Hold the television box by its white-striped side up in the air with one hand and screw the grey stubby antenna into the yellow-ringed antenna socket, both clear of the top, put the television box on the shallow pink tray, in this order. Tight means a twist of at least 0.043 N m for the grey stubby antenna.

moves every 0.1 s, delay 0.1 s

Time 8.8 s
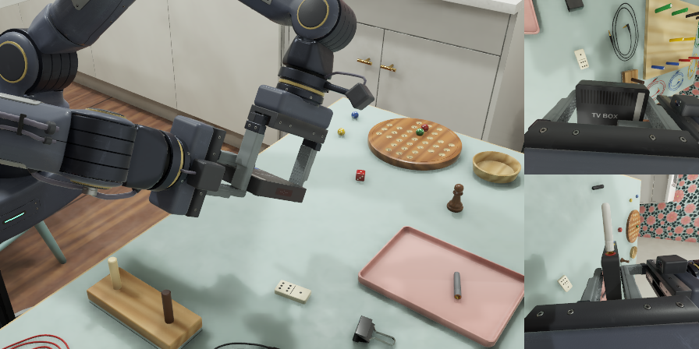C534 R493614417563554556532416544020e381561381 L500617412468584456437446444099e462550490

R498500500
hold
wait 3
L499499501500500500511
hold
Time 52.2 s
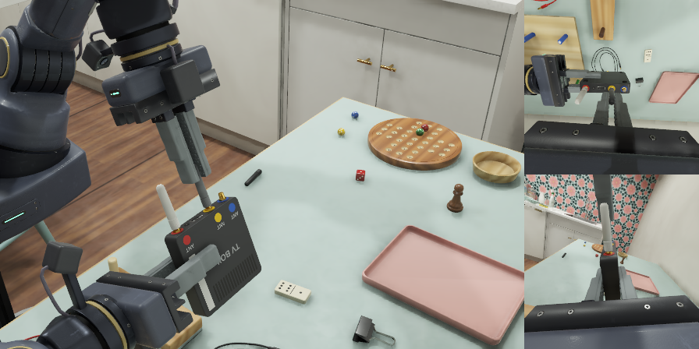C534 R483611376560502580574460445020e379593363 L481593386530592474577492563008e447539478

hold
hold
L499499501500500500500
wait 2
L499499500500500500511
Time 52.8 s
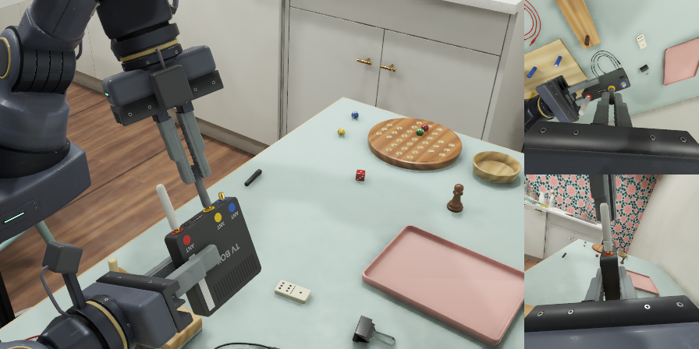C534 R483611376560502580574460445020e379593363 L481593386530592474587484547008e448539478

hold
hold
hold
L499499501
hold
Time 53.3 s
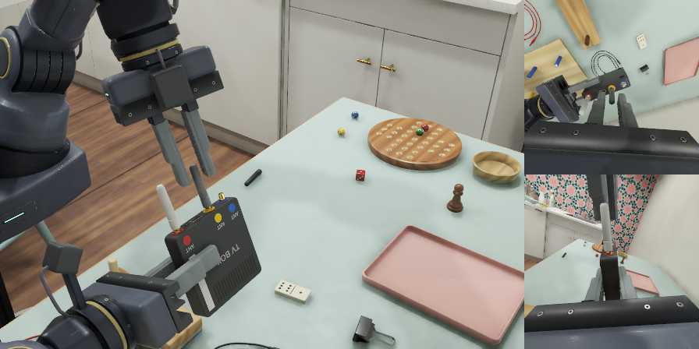C534 R483611376560503580574461445020e379593363 L481593386530592474587485547019e448539478

L499499501499497501500
L499499501493480505500
L499499501487461511500
L498499501484452514500
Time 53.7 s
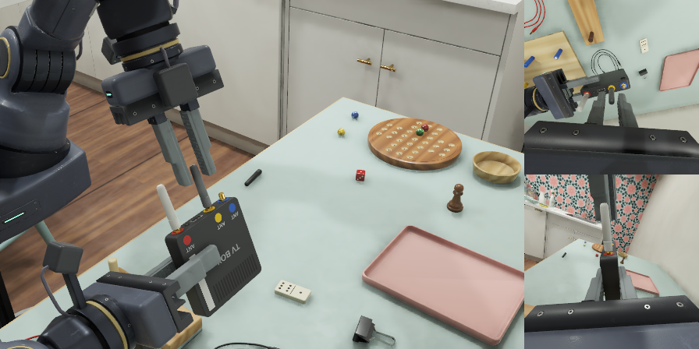C534 R483611376560503580574460445020e379593363 L481593386530592474571496570019e447538478

L499499500483450514500
L499499500484450514500
L499499501484449514500
L499499501483449514500
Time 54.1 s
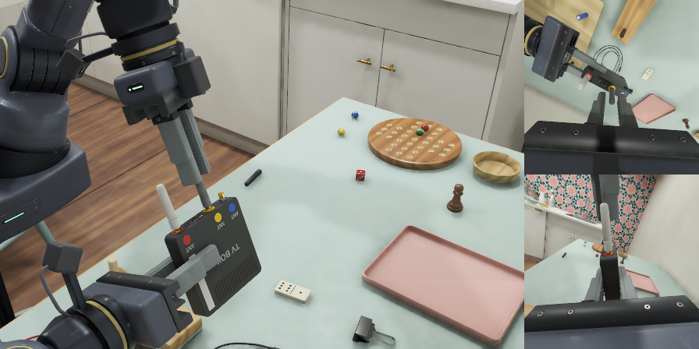C534 R483611376560503580574461445020e379593363 L481593386530592474505525597019e444536477

L498499501483449514500
L498499501483450514500
L499499500483449515500
L500500501483449515500
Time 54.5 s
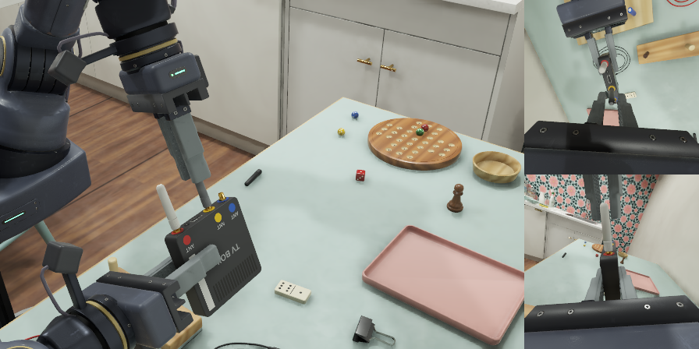C534 R483611376560503580574460445020e379593363 L481593386531592474442540571019e441535477

L499500501484450514500e497500496
L499499501484450514500
L499499500483449514500
L499499501483449514500
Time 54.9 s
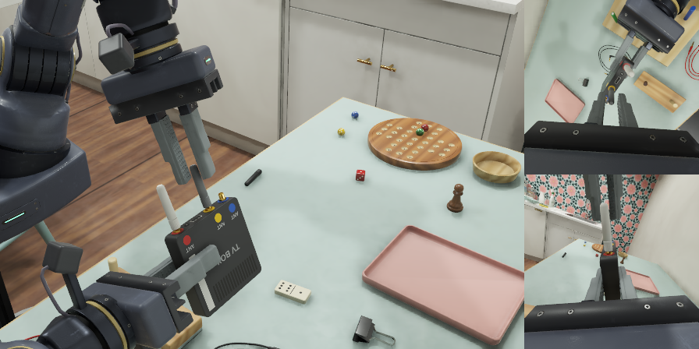C534 R483611376560503580574461445020e379593363 L481593386530592474405532503019e439534476

L498499501483450515500
L499499501483450515500
L499499501484450514500
L499499501484449514500
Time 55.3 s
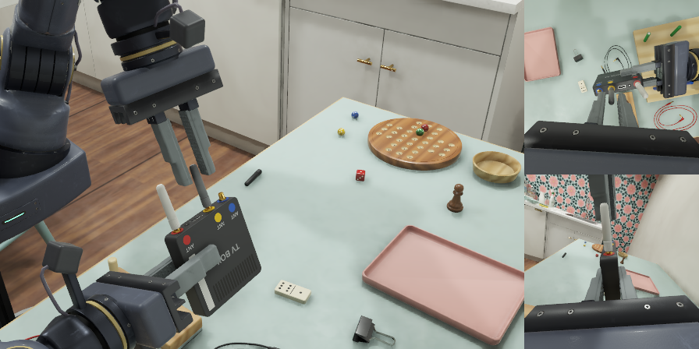C534 R483611376560503580574460445020e379593363 L481593386530592474433501426019e434532474

L499499500483450514500
L499499501483450514500
L499499501483450514500
L499500501483450514500
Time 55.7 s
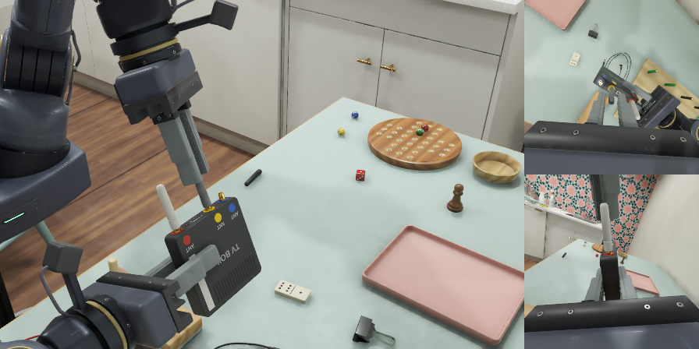C534 R483611376560503580574460445020e379593363 L481593386531592474502472404019e431531472

L499500501484450514500
L499499501484450514500
L499499500483449515500
L499499501483450514500
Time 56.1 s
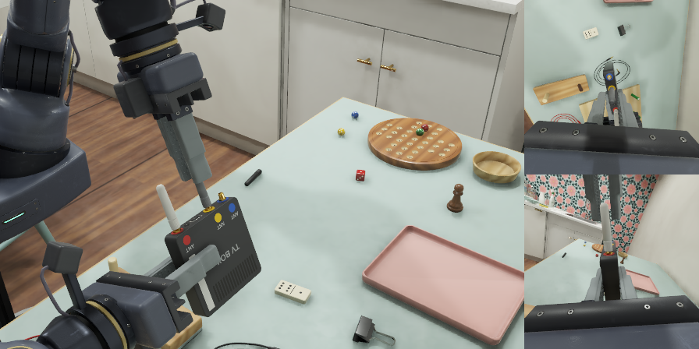C534 R483611376560503580574461445020e379593363 L481593386530592475569461440019e427530470

L499499501483450514500
L499499501483450514500
L499499501484453513500
L499499501490471508500
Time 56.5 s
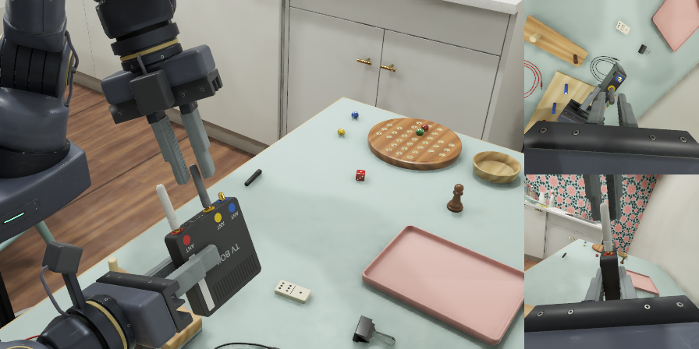C534 R483611376560503580574461445020e379593363 L481593386530592474595472511019e423530468

L499499501496488503500
hold
hold
L499499501500501500481
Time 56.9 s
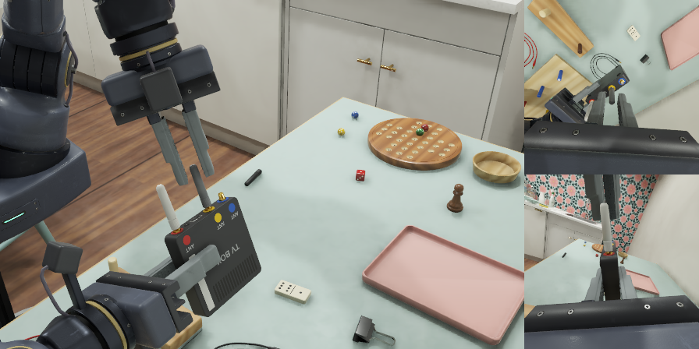C534 R483611376560503580574461445020e379593363 L481593386531592474594475522019e422529468

hold
hold
hold
hold
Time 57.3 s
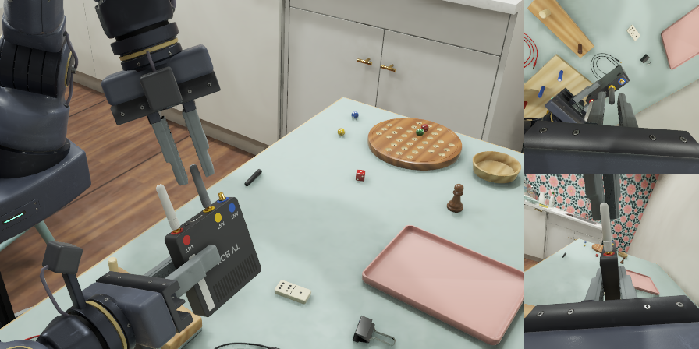C534 R483611376560503580574460445020e379593363 L481593386530592474594475521012e422529468

hold
L499500500501501499500
L499500500504510497500
L499500501507520494500
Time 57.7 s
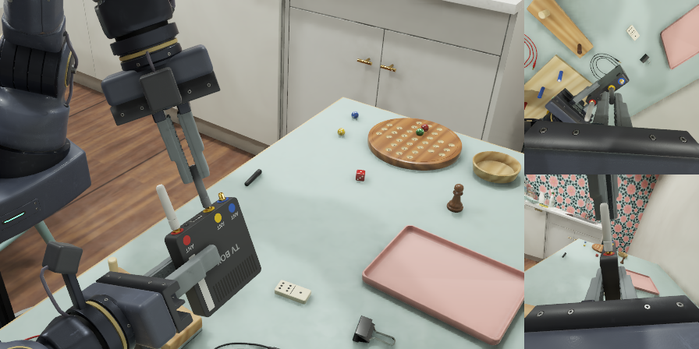C534 R483611376560502580574461445020e379593363 L481593386531592474595473515008e423530468

L499499501510532491500
L499499501513541489500
L499500501515545487500
L499500501515546487500
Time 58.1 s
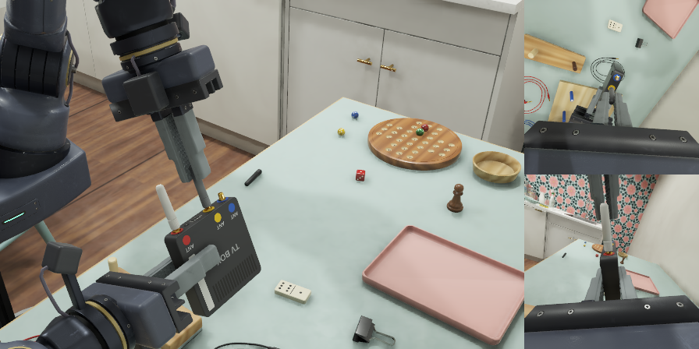C534 R483611376560503580574460445020e379593363 L481593386530592474582461459008e426530470

L499499501515546487500
L500499501516547487500
L499499500516546487500
L499500500514544487500
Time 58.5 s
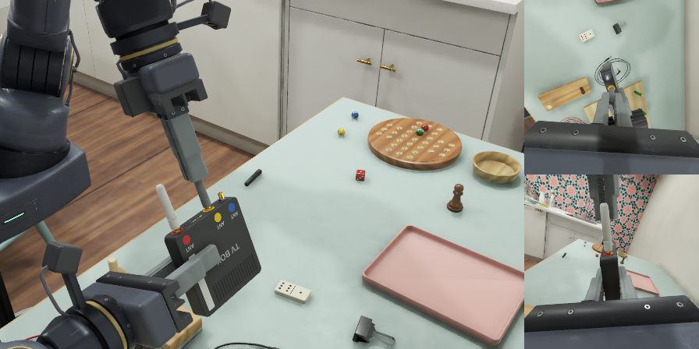C534 R483611376560502580574460445020e379593363 L481593386530592474537464414008e428530471

L499500501510533490500
L499499501508523493500
L499499501506517495500
L499500500505516496500
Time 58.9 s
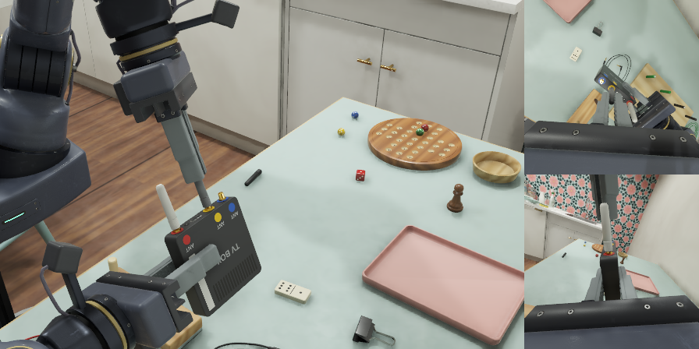C534 R483611376560502580574460445020e379593363 L481593386530592474492476403008e431531472

L499500501505515496500
L499499501505517495500
L499499501509528492500
L499499501512537489500
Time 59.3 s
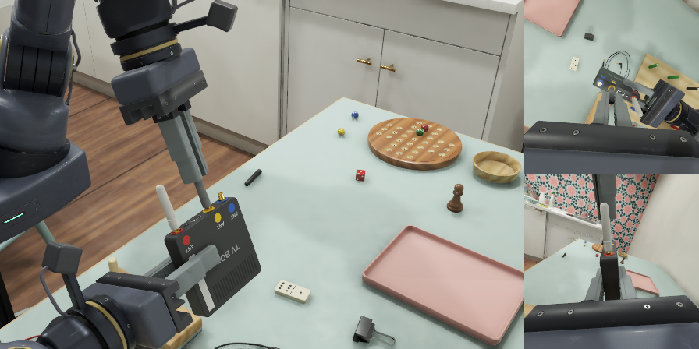C534 R483611376560503580574460446020e379593363 L481593386530592474466485407008e432531473

L499500500512536489500
L499500500510530491500
L499499500509527492500e509504501
L499499501509527492500
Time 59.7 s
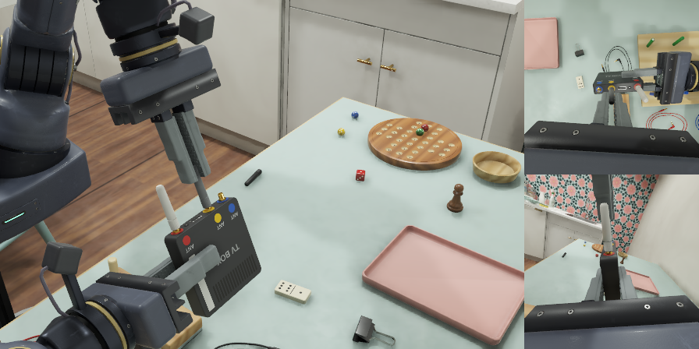C534 R483611376560502580574460445020e379593363 L481593386531592474422509438008e435532474

L500499501508526493500
L499499501508526493500
L499499500508526492500
L499499501500500500500
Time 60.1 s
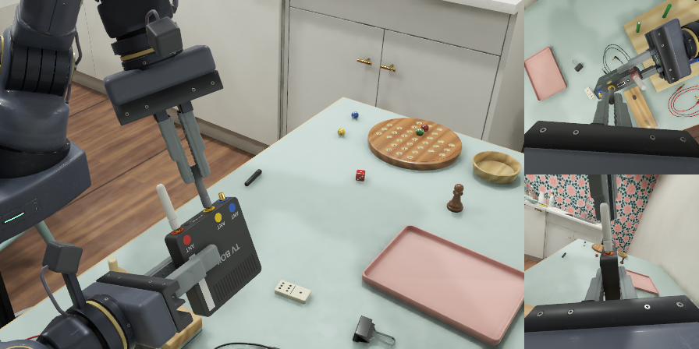C534 R483611376560503580574460445020e379593363 L481593386530592474407523473008e437533475

hold
hold
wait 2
L499499501500501500500
L499499501502507498500
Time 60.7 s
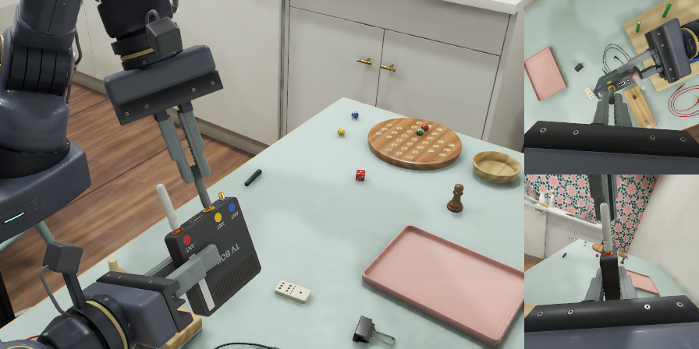C534 R483611376560503580574461446020e379593363 L481593386530592474409520464008e437533475

L499499500504513496500
L499499500506517495500
L499499501506518495500
L499499501506518495500
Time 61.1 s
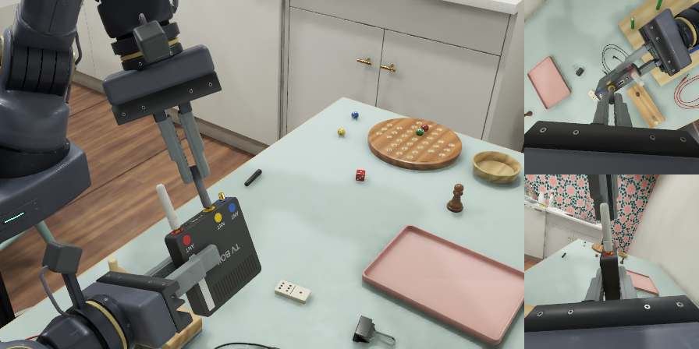C534 R483611376561502580574460445020e379593363 L481593386530592474405525480008e438533475

L499499501506518495500
L499499501505517495500
L499499501505516495500
L499499501503511496500
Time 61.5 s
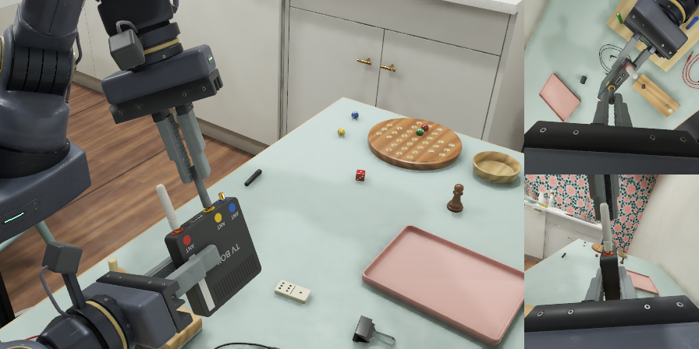C534 R483611376561502580574461445020e379593363 L481593386530592474406532506008e439534476

hold
hold
L499499501502504499500
L499499501503508498500
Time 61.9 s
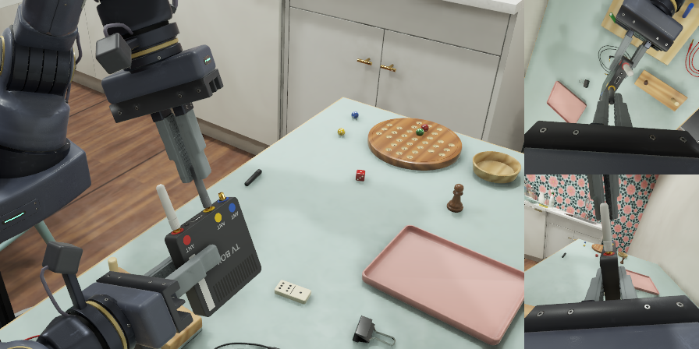C534 R483611376560502580574460445020e379593363 L481593386530592474408535516008e439534476

L499499501503510497500
L499499501503510497500
hold
hold
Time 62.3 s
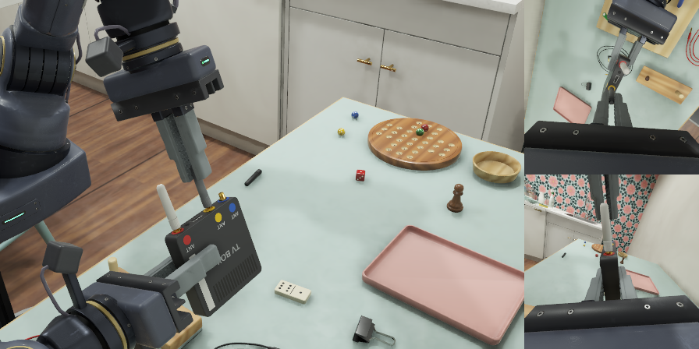C534 R483611376560502580574460445020e379593363 L481593386530592474412537529008e439534476

hold
L499499500500501500517
hold
hold
hold
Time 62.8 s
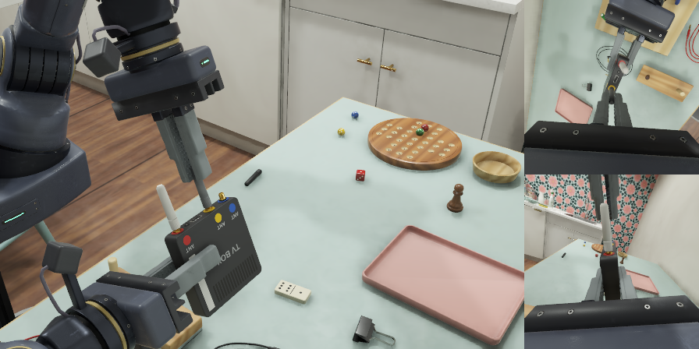C534 R483611376561502580574461445020e379593363 L481593386530592474413537531008e440534476

L499499501
hold
hold
hold
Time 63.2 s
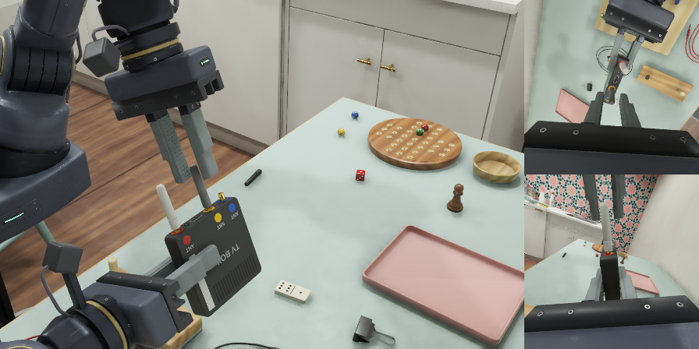C534 R483611376560503580574461445020e379593363 L481593386530592474413537531025e440534476

L499499501497491502500
L499499501493477506500
L497495502491471508500
L494487504492475507500
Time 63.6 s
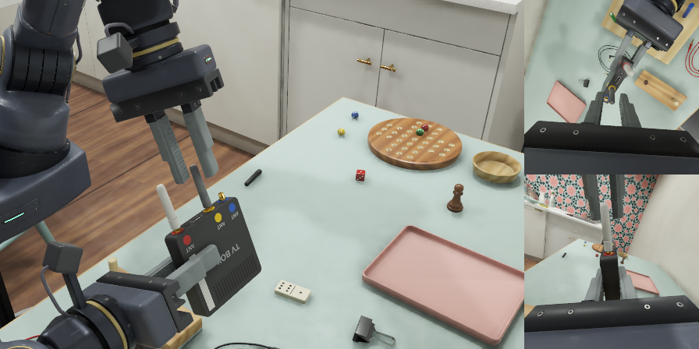C534 R483611376560503580574461445020e379593363 L481593386530592474406534510025e439534476

L492480506493480506500
L493478507494482505500
L493478507494482505500
L492479506494482505500
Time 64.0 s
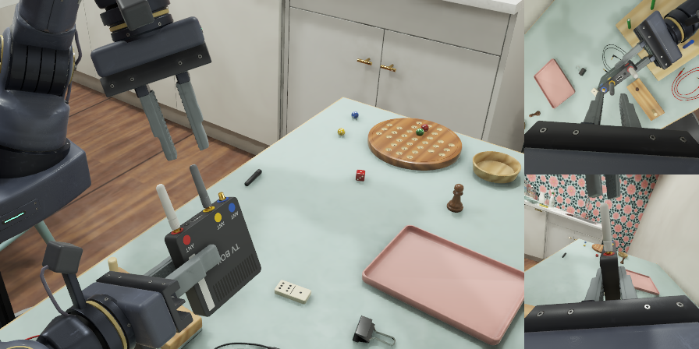C534 R483611376560503580574460445020e379593363 L478584388530592474406524475025e435531478

L494483505495486504500
L496491503498493502500
hold
hold
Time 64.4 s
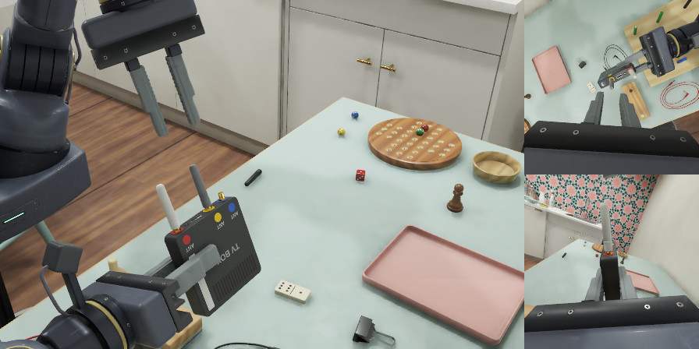C534 R483611376560503580574460445020e379593363 L477580389530592474410519462025e434530479

hold
R502499505499501498500 L503502504501499501540
R506499510497502497500 L508506507501498503540
R513500518495503494500 L517512512503495506540
R520501525492504491500 L525516517504492508540
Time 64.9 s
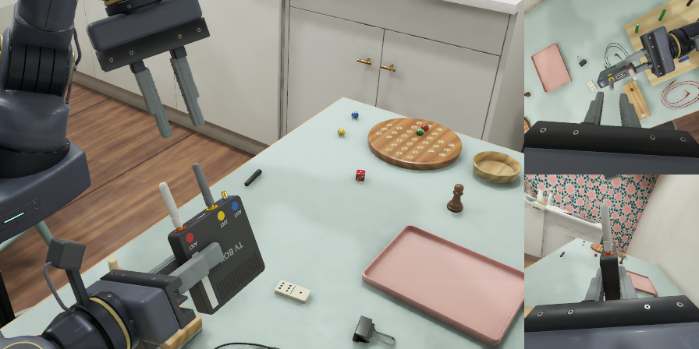C534 R485611378562503578572457445020e379591364 L479582391528593476410517460028e435531478

R525502530490505489500 L531520520505490510540
R526502533490506489500 L535523523506489511540
R526502534490507488500 L536524524507489512540
R526502533490507488500 L535523523506490512533
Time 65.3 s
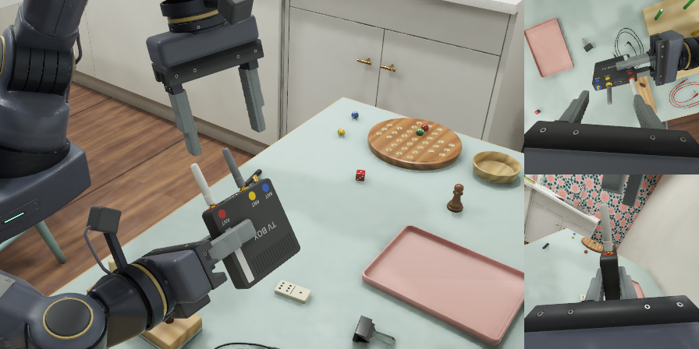C534 R496612391568503573559439447020e383590367 L493591400516598487415507448084e444538474

R525502531490506489500 L532521521506490511500
R522501528491505490500 L528518519505491509500
R515499519493504493500 L519512513504494506500
R508499513496502496500 L511507509502496504500
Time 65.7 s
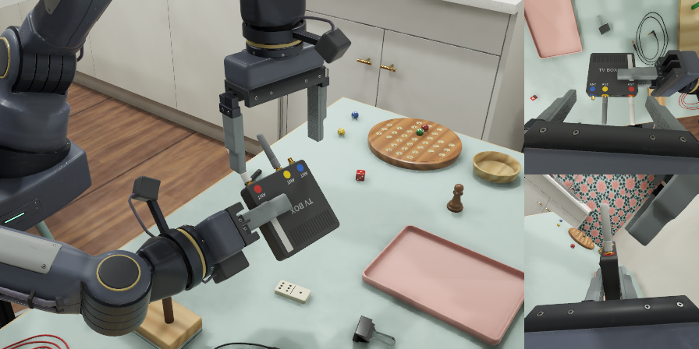C534 R506613402574502567546425452020e386592371 L505599407503600495421499438110e451545469

R503498506498501498500 L504503504501498502500
hold
R498498500500500499500
L498499500
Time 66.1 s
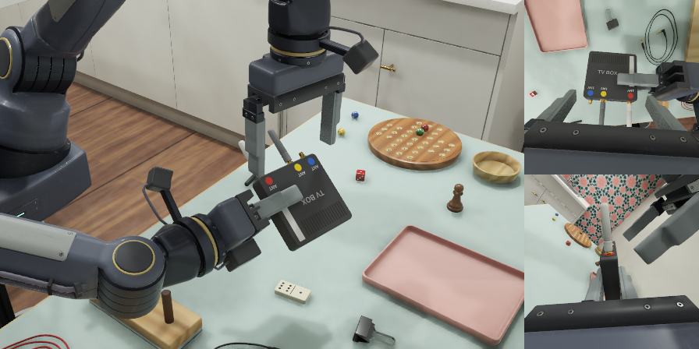C534 R508613406575503566543422454020e388592372 L509601410499600498424497435110e454549467

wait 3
L498499500
L498499499
hold
hold
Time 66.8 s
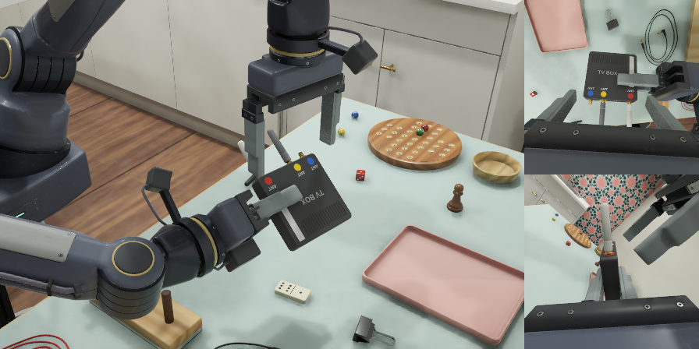C534 R508613406575502566542422454020e388592372 L508601409499600498424498435110e454549467

hold
L498504501500499500500
L498511502
L498518502
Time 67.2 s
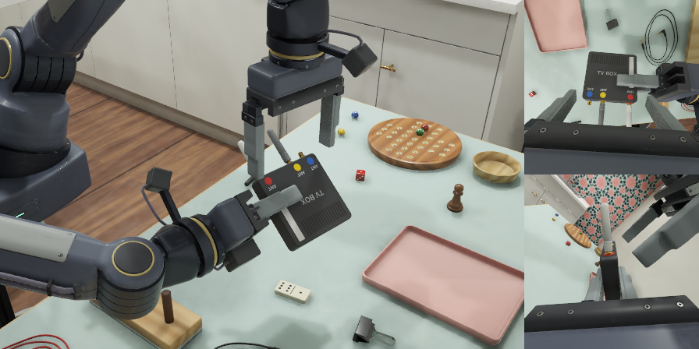C534 R508613406575502566542422454020e388592372 L508602409499600498424498435110e454549467

L498521502
L498519501
L499513500
L499507500
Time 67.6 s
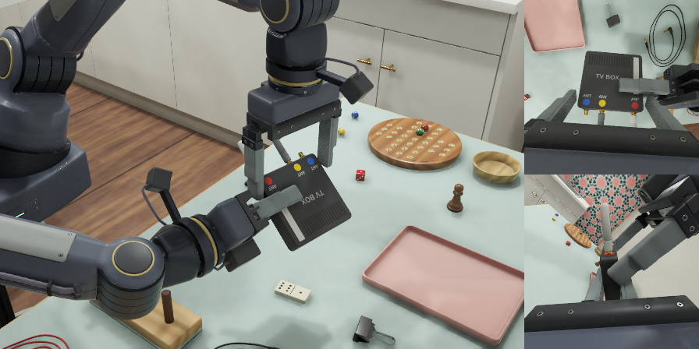C534 R508613406575502566542422454020e388592372 L508611410499600498424498435110e455549469

L498502500
hold
hold
L499499500500500500460
L499499501500500500460
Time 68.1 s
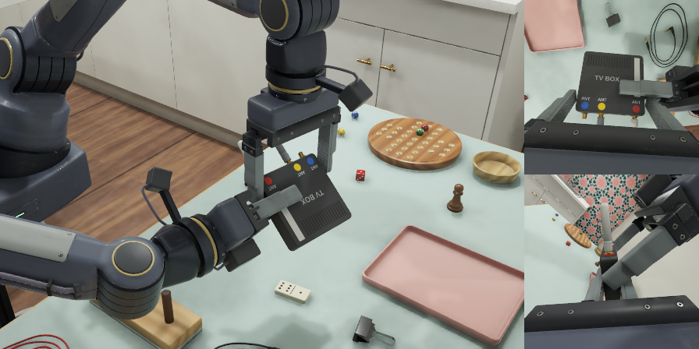C534 R508613406575502566542422454020e388592372 L508612410499600498424498435110e455549469

L499499501500500500460
hold
L498499500500500499460
L498499500500500499490
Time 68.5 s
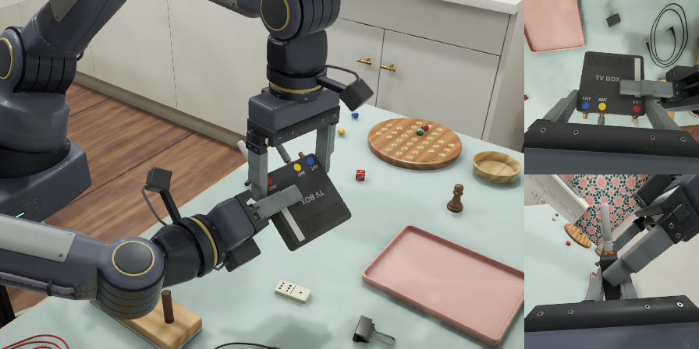C534 R508613406575502566542422454020e388592372 L508612410499600498424498435100e455549469

L498499500500500500490
L498499500500500500490
hold
hold
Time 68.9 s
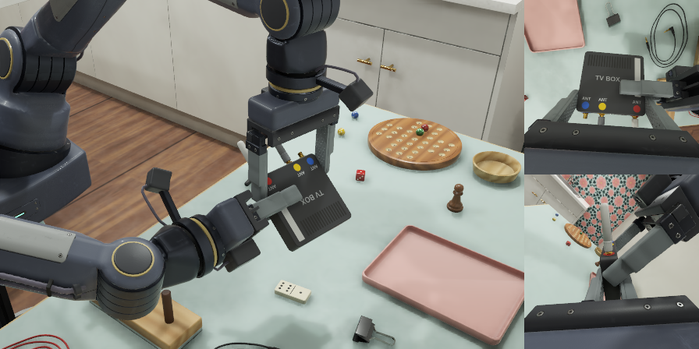C534 R508613405575502566542422454020e388592372 L508612410499600498424498435099e455549469

hold
hold
hold
R499499501500500500530
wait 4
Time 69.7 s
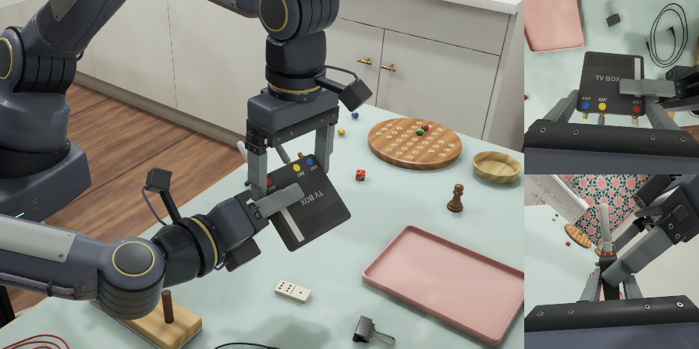C534 R508613406575502566542422454037e388592372 L508612410499600498424498435099e455549469

hold
R497499498
R494499496
R488499491
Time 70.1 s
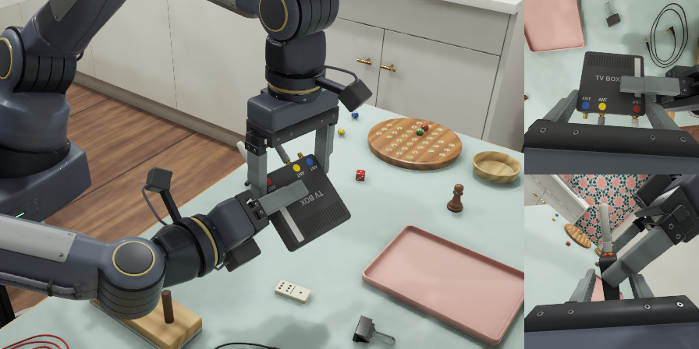C534 R508613405575502566542422454050e388592372 L508612410499600498424498435099e455549469

R481498486
R476498481 L502500500499499499500
R475499480500500500500 L508502500498499498500
R479499483 L519507500496498495500
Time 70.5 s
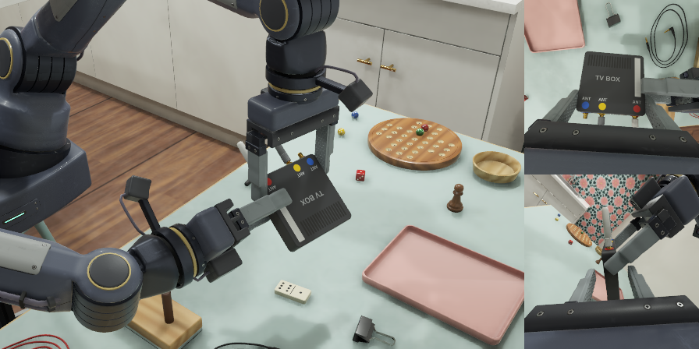C534 R502613400575502566542422454050e382590366 L508612409500600497425498434099e455549469

R485498489 L531513499492497491500
R491499496 L541517500490496489500
R496499498 L548519500488495487500
L552521499487495486500
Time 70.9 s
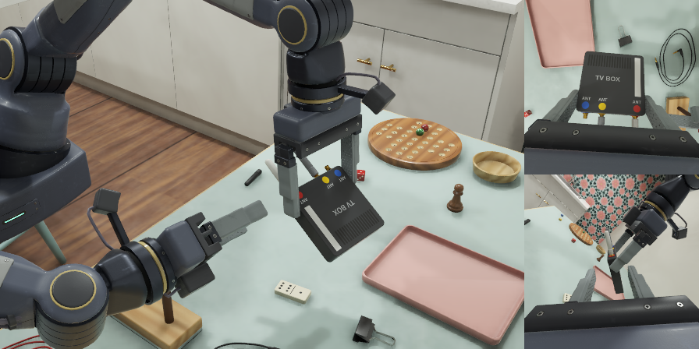C534 R495613394576502566542422454050e376589362 L524619409513598486428499431099e460552471

L551521499488495486500
L552520500488495485500
L551520500487495485500
L548519500487495486500
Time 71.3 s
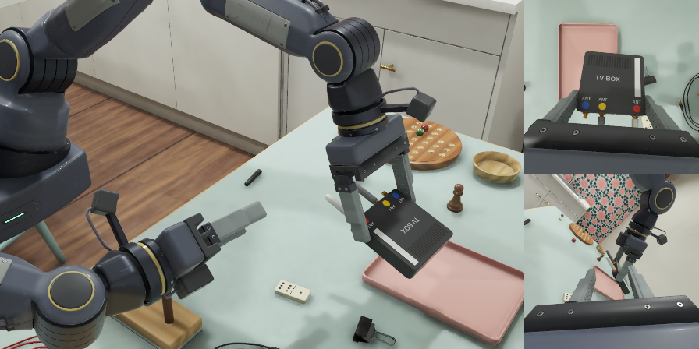C534 R496613394575502566542422454050e376588362 L546628409533590471433501426099e466560473

L544521499489495488500
L533523499492497490500
L519526500495498494500
L507523500497499497500
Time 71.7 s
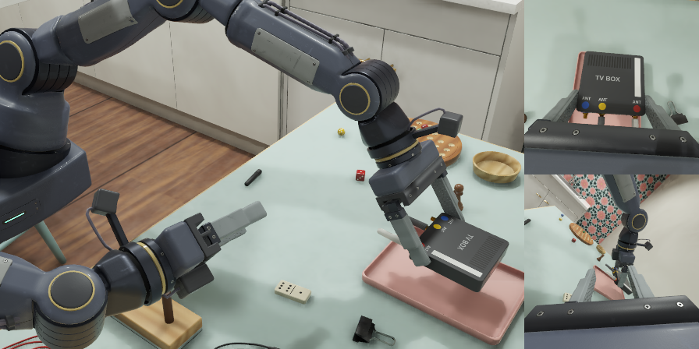C534 R496613394575502566542422454050e376588362 L563638409548579462437501422099e472570473

L501519500
L499511500
hold
hold
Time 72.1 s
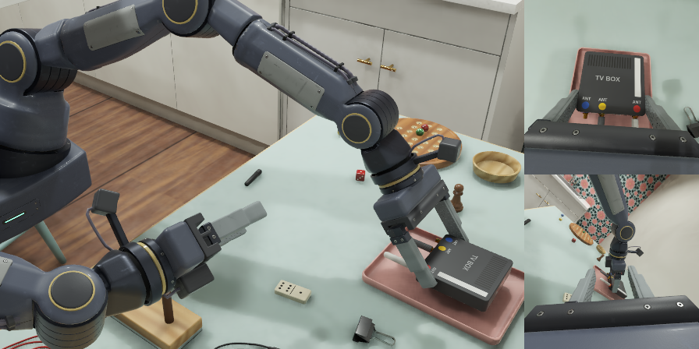C534 R496613394575502566542422454050e376588362 L564646409549578461438500422099e473573473

hold
L498498500
hold
L498499500
L498501500
L498503500500501499500
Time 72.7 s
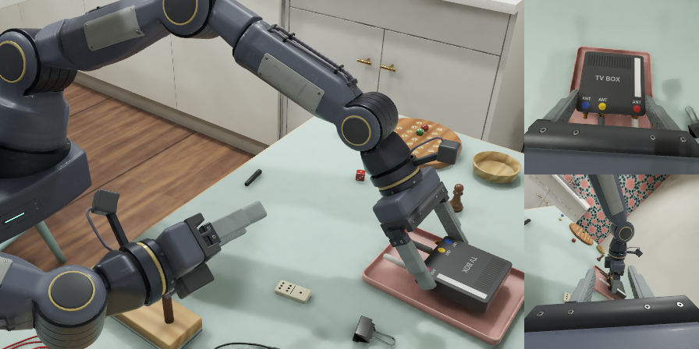C534 R496613394575502566542422454050e376589362 L564646409549578461438500422099e473573473

L498503500
L498503500
L498503500
L498503501
